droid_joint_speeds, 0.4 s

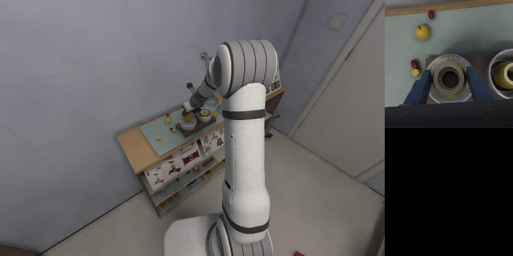R joints 0 26 107 -139 -23 -62, 672 54 940, 48 25 -84, 45 -89 -1, 51. Torso joints 437. Camera 5 137 1472, 71 -11 -70, -16 -99 0

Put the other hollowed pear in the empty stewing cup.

[-0.01, 0.15, 0.05, 0.40, 0.14, -0.42, 0.55, 0.000]
